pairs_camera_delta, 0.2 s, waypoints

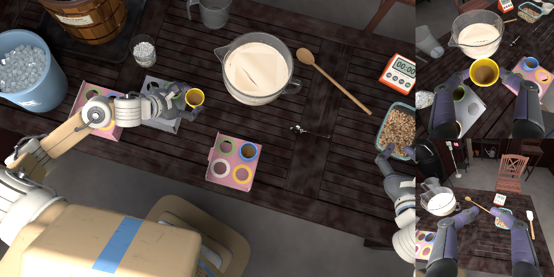R 434 26 936, 17 -71 69, 98 19 -6, 20, tips 0 -19 146, 0 18 147. L -41 -114 1186, 66 -20 72, 49 85 -21, 46, tips 0 31 146, 0 -32 147. Base. Camera 1389, -1 -24 -97

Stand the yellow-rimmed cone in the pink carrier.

R: grip=-1 thumb thumb_x=+0 thumb_y=+0 thumb_z=+0 index index_x=+0 index_y=+0 index_z=+0 | L: position x=+50 y=+50 z=-13 rotation rx=-0.3 ry=+2.0 rz=+7.7 grip=-15 thumb thumb_x=+0 thumb_y=-6 thumb_z=-1 index index_x=+0 index_y=+9 index_z=-2 | base forward=+0 left=+0 turn_left=+0.0
